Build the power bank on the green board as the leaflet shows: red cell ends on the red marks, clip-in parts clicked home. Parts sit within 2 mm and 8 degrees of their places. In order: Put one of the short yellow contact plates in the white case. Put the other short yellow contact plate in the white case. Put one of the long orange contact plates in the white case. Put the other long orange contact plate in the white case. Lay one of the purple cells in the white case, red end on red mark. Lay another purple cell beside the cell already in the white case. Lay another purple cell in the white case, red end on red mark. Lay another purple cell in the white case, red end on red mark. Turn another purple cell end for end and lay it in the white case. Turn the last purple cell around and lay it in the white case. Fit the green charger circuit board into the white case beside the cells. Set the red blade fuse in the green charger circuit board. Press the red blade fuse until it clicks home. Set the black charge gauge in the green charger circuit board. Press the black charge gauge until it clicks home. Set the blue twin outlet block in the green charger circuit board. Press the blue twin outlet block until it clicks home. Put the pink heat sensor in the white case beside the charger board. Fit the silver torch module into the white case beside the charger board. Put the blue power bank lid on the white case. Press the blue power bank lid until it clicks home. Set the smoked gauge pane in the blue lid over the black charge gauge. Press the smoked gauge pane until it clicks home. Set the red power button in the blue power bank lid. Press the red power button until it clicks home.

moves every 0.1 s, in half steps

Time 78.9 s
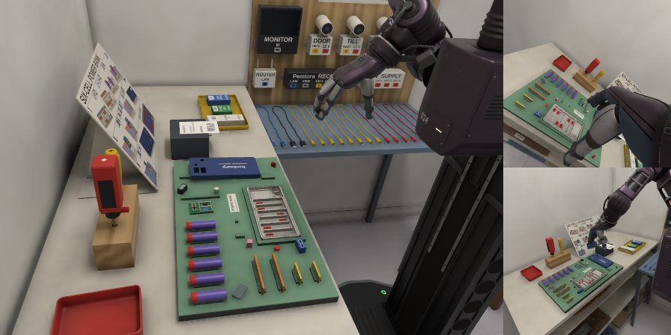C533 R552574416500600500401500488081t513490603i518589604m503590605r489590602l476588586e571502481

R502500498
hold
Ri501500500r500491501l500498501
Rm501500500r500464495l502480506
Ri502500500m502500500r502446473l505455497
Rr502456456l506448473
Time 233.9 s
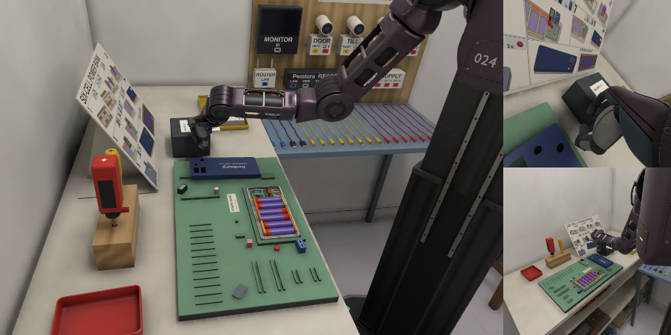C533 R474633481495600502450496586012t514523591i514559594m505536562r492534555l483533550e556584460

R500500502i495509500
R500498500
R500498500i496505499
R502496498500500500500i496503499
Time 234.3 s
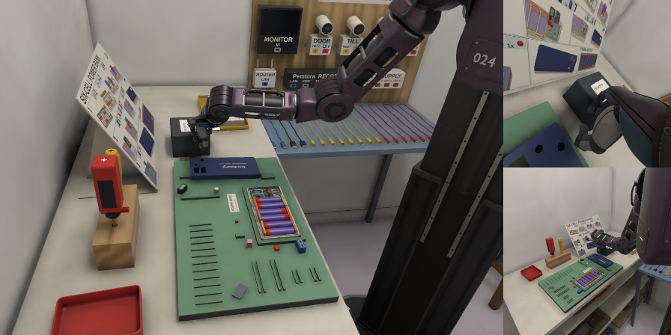C533 R474633481496600502450496586013t514523591i513562594m505536562r492534555l483533550e556584459

R500494496500498500500t500499500i497502499
R499488488500494500500i497501499
R498486474500488500500i498499499
R495488450500480498500i500495499
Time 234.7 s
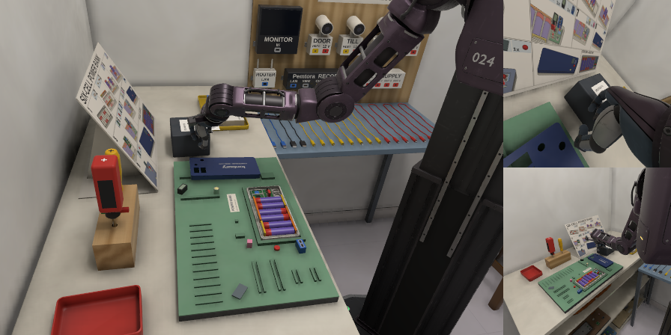C533 R473632480496600502448496585015t514522591i513564593m505536562r492534555l483533550e557584459

R491494431500470498500i501494499
R485500409498460496500i501495499
R484508397498454496500
R484512391500452496500
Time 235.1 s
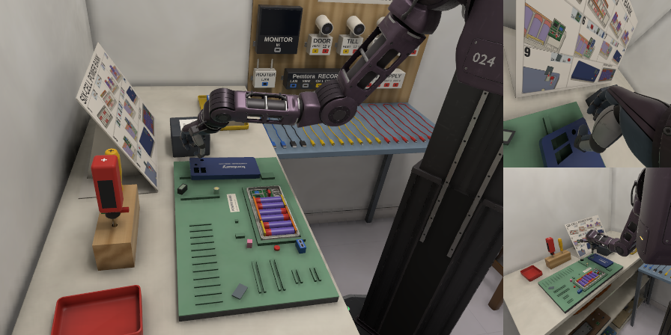C533 R471632464498600500428498570012t514522591i514558592m505536562r492534555l483533550e557585456

R486516395500452498500i500499500
R487518407500458498500
R491520423500464498500
R493520446500476498500
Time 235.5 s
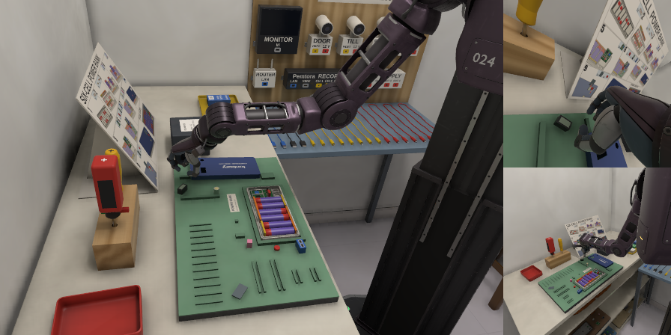C533 R468635445499600501412499547012t514522591i514557592m505536562r492534555l483533550e555585451

R497520468498486498500
R499512486498494500500
R502504496
hold
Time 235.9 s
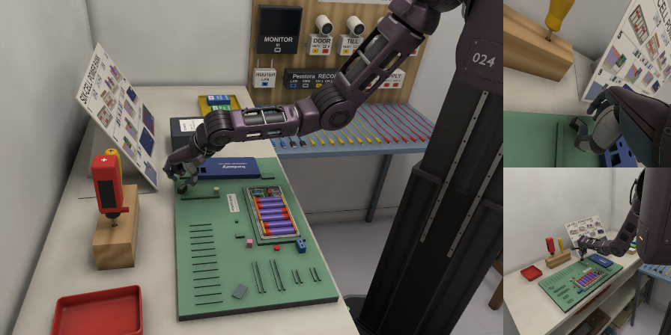C533 R467638441500600500409500541012t514522591i514557592m505536562r492534555l483533550e554585450

hold
hold
hold
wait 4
R502506502
